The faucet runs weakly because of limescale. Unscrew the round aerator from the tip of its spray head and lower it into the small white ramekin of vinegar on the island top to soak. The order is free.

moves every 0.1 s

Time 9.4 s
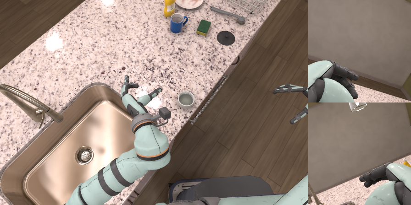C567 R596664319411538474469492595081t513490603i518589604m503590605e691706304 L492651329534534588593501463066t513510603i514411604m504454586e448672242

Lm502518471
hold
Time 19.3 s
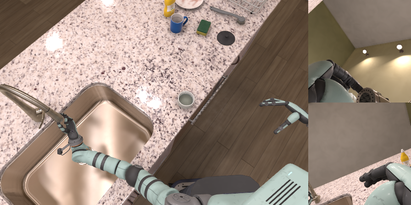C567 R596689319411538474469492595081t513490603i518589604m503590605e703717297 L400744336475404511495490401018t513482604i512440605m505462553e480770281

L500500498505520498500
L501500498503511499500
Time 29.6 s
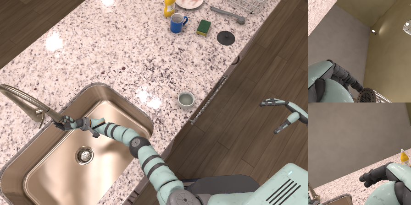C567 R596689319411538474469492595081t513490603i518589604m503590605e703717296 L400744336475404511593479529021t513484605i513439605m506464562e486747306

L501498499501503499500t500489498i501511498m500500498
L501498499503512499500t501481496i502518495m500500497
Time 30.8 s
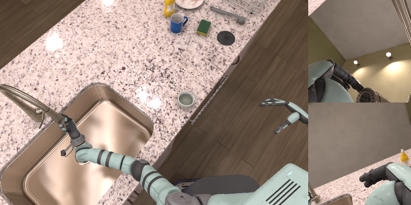C567 R596689318411538474469492595081t513490603i518589604m503590605e703717297 L400744336474404511509487401018t512483604i513440605m506463554e484770285

L500500498507529497500m500499499
L500500498503515499500
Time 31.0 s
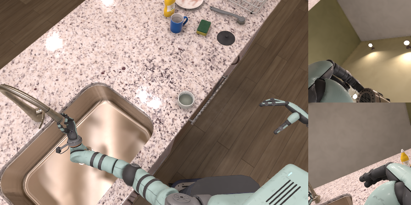C567 R596689318411538474469492595081t513490603i518589604m503590605e703717297 L400744336474404511485493401018t512483604i513440605m506463553e476766281

hold
hold
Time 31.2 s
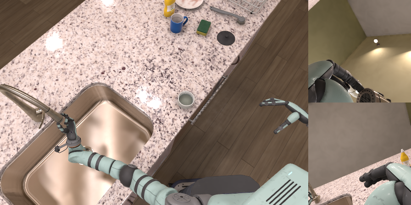C567 R596689319411538474469492595081t513490603i518589604m503590605e703717297 L400744336474404512481493402019t512483604i513440605m506463553e474765280

Lt504479495
Lt503484496i501515496
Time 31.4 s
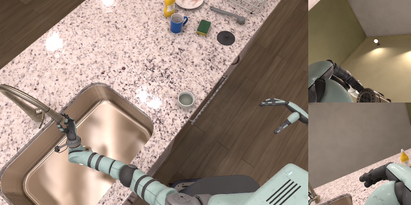C567 R596689319411538474469492595081t513490603i518589604m503590605e703717297 L400744336475404512481493402019t512483604i513440605m506463553e474765280

Lt501494499i500505499
L500499498t499500500i500499500
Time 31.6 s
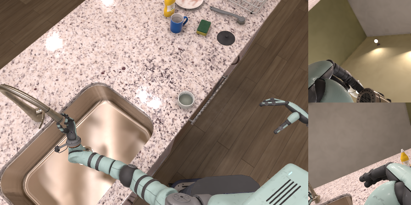C567 R596689319411538474469492595081t513490603i518589604m503590605e703717297 L400744336475404512481493402019t512483604i513440605m506463553e474765280

L500498498500498500500t499501500i501499500
L500498499500496501500t500502500i501498500
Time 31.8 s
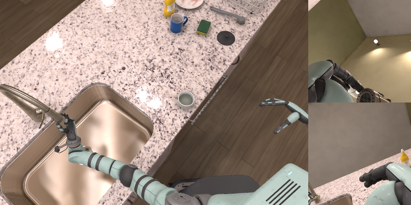C567 R596689319411538474469492595081t513490603i518589604m503590605e703717297 L400744336474404512482493402022t512484605i513438605m506463553e475766280

L500498499498490502500t500502500i501498500
L500498498495481502500t500505500i500495500m500500501
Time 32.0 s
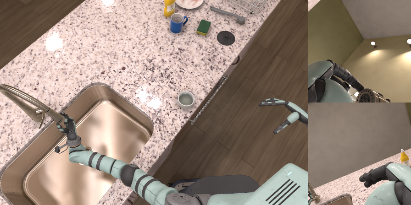C567 R596689319411538474469492595081t513490603i518589604m503590605e703717297 L400744336475404511489491401023t512485605i513437605m506463553e477767281

L501498498492469503500t501506500i500494500m500501505e535513519
L502498499490460505500t501504500m500500505
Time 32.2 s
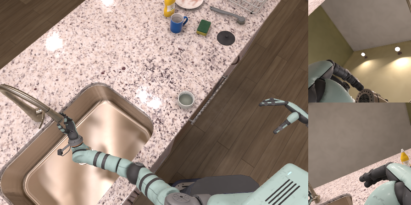C567 R595689319411538474469492595081t513490603i518589604m503590605e703717297 L400744336475404512512485402028t512488605i513434605m506463554e484770285

L502498499489457505500m500500505
L501498499489456505500i499499500m499500505
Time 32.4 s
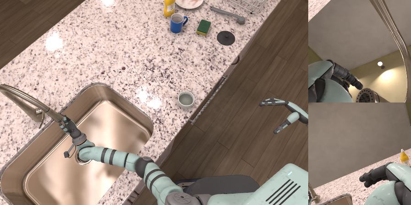C567 R596689319411538474469492595081t513490603i518589604m503590605e703717297 L400744336475404512543478413030t513490605i513432605m506463558e493770291

L500498499489456505500
L500499500489456505500m500500503
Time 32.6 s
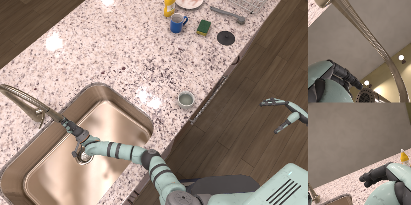C567 R596689319411538474469492595081t513490603i518589604m503590605e703717297 L400744336475404512571474434031t513490605i513431605m505463561e498766299

L501498500490456505500e505462534
L501498500490456505500m500500501
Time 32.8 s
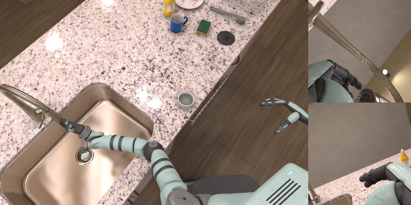C567 R596689319411538474469492595081t513490603i518589604m503590605e703717297 L400744336476404512589473463031t513490605i512431605m505463562e500758306

L500498500490456505500
L500498499490458504500t500497500i500503500
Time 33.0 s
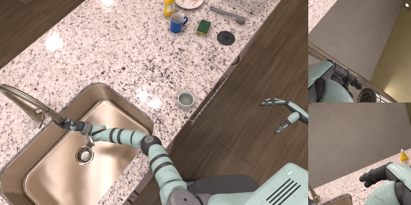C567 R596689319411538474469492595081t513490603i518589604m503590605e703717297 L400744336476404512597475497031t513490605i512431605m505463562e496751309

L500497499491466503500t500495500i500505500
L500497499494475503500t500495500
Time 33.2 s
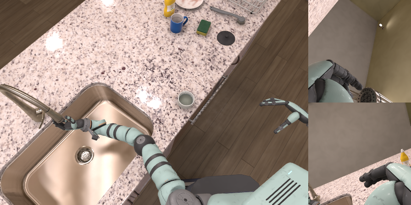C567 R596689319411538474469492595081t513490603i518589604m503590605e703717296 L400744336474404512594478525028t513488605i512434605m505463562e489748307

L500497498497487502500t500495500i500505500
Lt500496500i500505500
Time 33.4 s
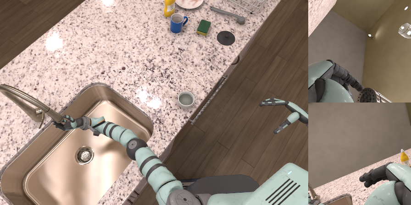C567 R596689319411538474469492595081t513490603i518589604m503590605e703717296 L400744336474404511591480536024t513486605i513436605m505463562e483748304

Lt500496500i500506500
L502498499500501500500t500501500i500506500
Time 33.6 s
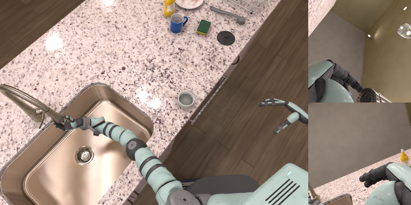C567 R596689319411538474469492595081t513490603i518589604m503590605e703717297 L400744336475404511591480536021t513485605i512438606m505463562e483748304

Lt500497499
L501498498501503500500t501489498i502512497m500500498
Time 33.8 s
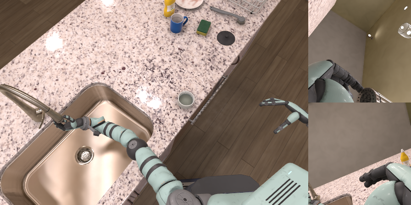C567 R596689319411538474469492595081t513490603i518589604m503590605e703717297 L400744336474404511591480536021t513485605i512439606m505463562e483748304

L501498499503511499500t502481495i503519494m500500497
L501498499505520498500t502479495i503520493
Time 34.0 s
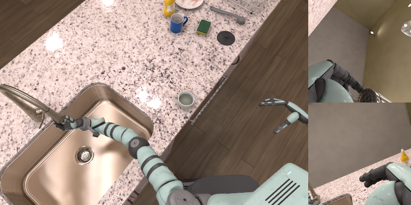C567 R595689319411538474469492595081t513490603i518589604m503590605e703717297 L400744336475404511593479529020t512484604i513441605m505463561e487748306

L502498498508532497500t502478495i502520494m500500497
L502498498511541495500e533519504
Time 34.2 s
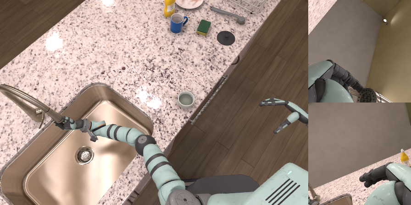C567 R596689319411538474469493595081t513490603i518589604m503590605e703717297 L400744336476404512597476505019t512483604i513441605m505463559e494750309

L501498498512545494500t503479495m500500497
L501498498513546494500
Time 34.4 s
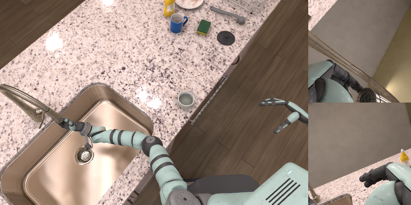C567 R596689319411538474469493595081t513490603i518589604m503590605e703717297 L400744336476404512592473470019t512483604i512440605m505463557e499756307

L500498498512545494500
L500498498512545495500m500500498e485530465
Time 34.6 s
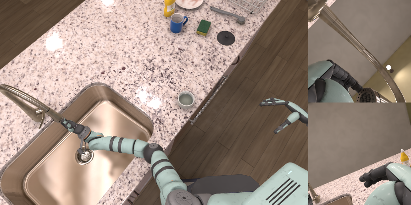C567 R596689319411538474469492595081t513490603i518589604m503590605e703717297 L400744336475404511575474439019t512483604i512440605m505463556e499764301

L500498498512546495500
L500499498511547495500
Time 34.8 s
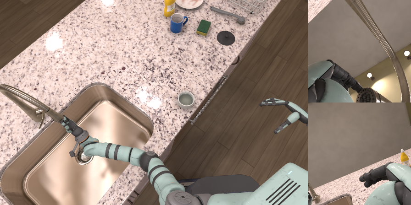C567 R596689319411538474469492595081t513490603i518589604m503590605e703717297 L400744336475404510548479415018t512483604i512440605m505463555e494769293

L500499498511547495500m500499498
L500499498511545495500
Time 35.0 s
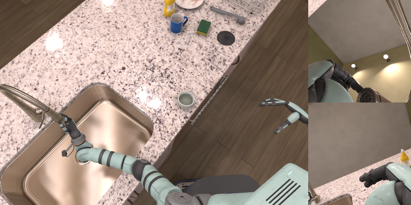C567 R596689319411538474469492595081t513490603i518589604m503590605e703717297 L400744336475404510515486402019t512483604i512440605m505463554e485770285

L499500498509536496500e458478484
L500501498506526497500
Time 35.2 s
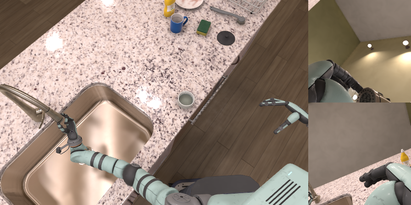C567 R596689318411538474469492595081t513490603i518589604m503590605e703717297 L400744336475404510486493401019t512483604i512440605m505462553e476766281

L501501499503514499500e480482498
L500501498500505500500
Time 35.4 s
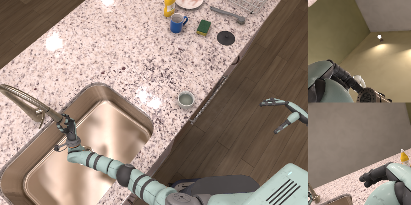C567 R596689319411538474469492595081t513490603i518589604m503590605e703717297 L400745336475404511475496403019t513483604i512440605m505462553e471762281

hold
L501498498500500500500
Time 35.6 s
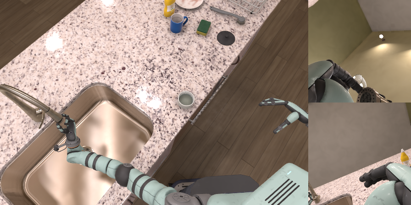C567 R595689319411538474469493595081t513490603i518589604m503590605e702717297 L400745336475404512473495404019t513483604i512440605m505462553e471762281

hold
hold
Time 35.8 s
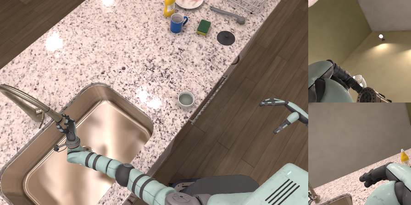C567 R596689319411538474469492595081t513490603i518589604m503590605e703717297 L400745336475404511473496404019t513483604i512440605m505462553e471762281

hold
hold
L501498500
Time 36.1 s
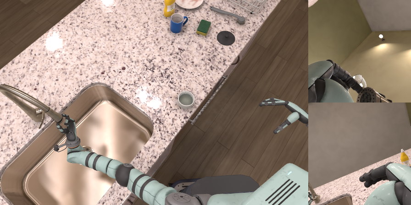C567 R596689319411538474469492595081t513490603i518589604m503590605e703717297 L400745336475404511473496404019t513483604i512440605m505462553e471762281

L502497500
hold
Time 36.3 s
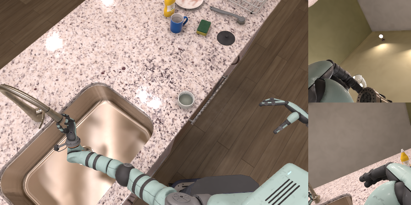C567 R596689319411538474469492595081t513490603i518589604m503590605e703717297 L400745336475404511473496404019t513483604i512440605m505462553e471762281

hold
hold
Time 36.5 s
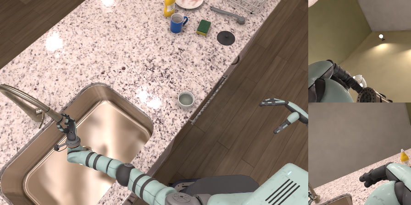C567 R596689319411538474469492595081t513490603i518589604m503590605e703717297 L401745336475404511473496404019t513483604i512440605m505462553e471762281

L501501498
L503504498t501479495
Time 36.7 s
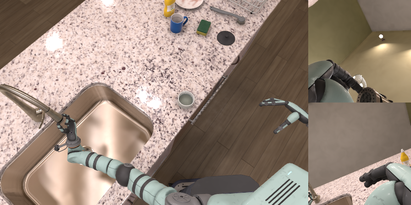C567 R596689319411538474469492595081t513490603i518589604m503590605e703717297 L401746336475404511473496404019t513483604i512440605m505462553e471762281

L505507499500500502500
L509509500499500504500e496495500
